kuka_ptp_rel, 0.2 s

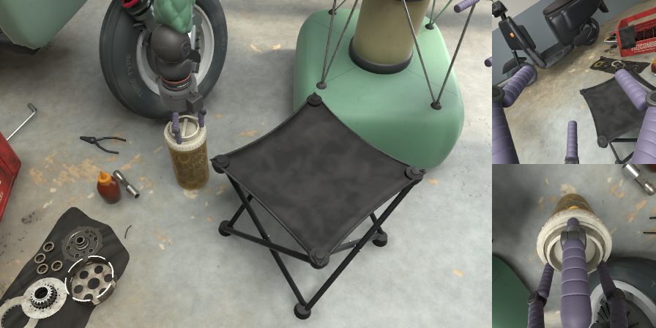R joints 58 76 44 25 148 -20 130, 323 -501 207, 0 -1 -100, 37 -93 1, 70. L joints 32 57 43 96 102 72 -26, 415 25 575, 59 -80 -7, -80 -60 3, 102. Torso joints 25. Camera 1007 -299 970, -61 -5 -79, -8 100 0

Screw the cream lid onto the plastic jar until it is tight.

R: PTP_REL {A1 -0.28, A2 -3.40, A3 1.68, A4 1.60, A5 -0.01, A6 -0.14, A7 0.24}
R: GRIP(54.5)
L: PTP_REL {A1 0.09, A2 -0.01, A3 0.00, A4 0.02, A5 -0.11, A6 0.02, A7 0.00}
